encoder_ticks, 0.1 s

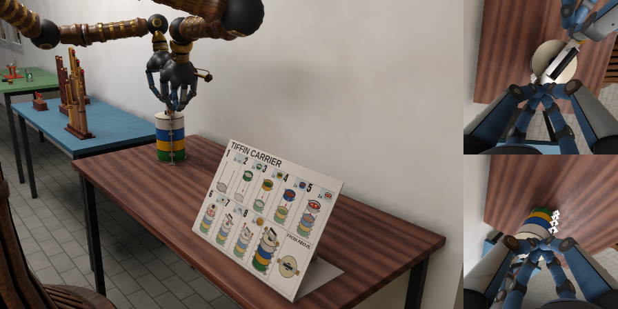R joints 44 74 -104 110 67 -66 -83, 643 -67 226, 15 27 -95, -89 46 -1, 7, tips 0 -14 179, 10 -2 178, 2 12 178, -9 0 178. L joints 30 59 -76 82 73 -92 91, 713 58 226, -15 -26 -96, -70 -65 28, 10, tips 0 16 178, 6 1 176, -1 -14 179, -11 0 178. Torso joints 402. Base. Camera -442 -1136 581, 75 57 -34, 60 -80 0
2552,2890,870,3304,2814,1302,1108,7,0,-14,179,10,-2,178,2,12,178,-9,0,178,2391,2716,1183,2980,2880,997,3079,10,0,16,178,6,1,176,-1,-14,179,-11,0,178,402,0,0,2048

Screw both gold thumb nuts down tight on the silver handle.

2551,2889,871,3302,2815,1302,1110,0,0,-11,177,7,-1,176,0,8,177,-7,-1,177,2394,2712,1184,2978,2886,1000,3069,0,0,15,177,7,0,177,1,-9,177,-8,-1,177,402,0,0,2048
